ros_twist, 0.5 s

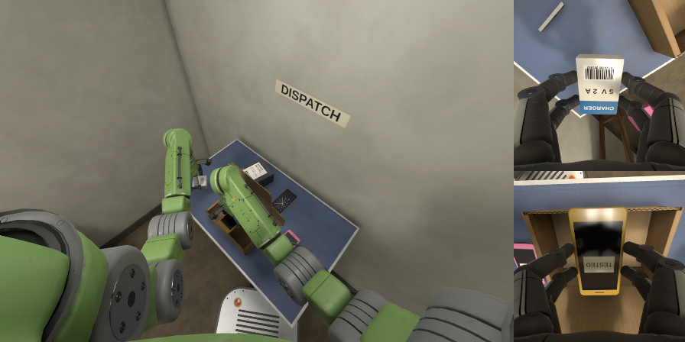R 405 141 888, 0 -1 -100, 59 81 0, 61, tips 18 -39 147, 18 38 147, -18 38 146, -18 -39 146. L 538 342 886, 0 0 -100, -97 -24 0, 50, tips 18 33 146, 18 -33 146, -18 -33 147, -18 33 146. Base. Camera 106 12 1624, 58 8 -81, 14 -99 0

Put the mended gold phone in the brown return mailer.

right_twist: {linear: {x: 0.025, y: -0.010, z: -0.098}, angular: {x: 0.00, y: 0.00, z: 0.02}}
right_gripper: {position: 0.046}
right_thumb: {thumb_x: 0.000, thumb_y: 0.000, thumb_z: 0.000}
right_index: {index_x: 0.000, index_y: 0.000, index_z: 0.000}
right_middle: {middle_x: 0.000, middle_y: 0.000, middle_z: 0.000}
right_ring: {ring_x: 0.000, ring_y: 0.000, ring_z: 0.000}
left_twist: {linear: {x: 0.000, y: 0.000, z: 0.000}, angular: {x: 0.00, y: 0.00, z: 0.00}}
left_gripper: {position: 0.035}
left_thumb: {thumb_x: 0.000, thumb_y: 0.000, thumb_z: 0.000}
left_index: {index_x: 0.000, index_y: 0.000, index_z: 0.000}
left_middle: {middle_x: 0.000, middle_y: 0.000, middle_z: 0.000}
left_ring: {ring_x: 0.000, ring_y: 0.000, ring_z: 0.000}
cmd_vel: {linear: {x: 0.000, y: 0.000}, angular: {z: 0.000}}
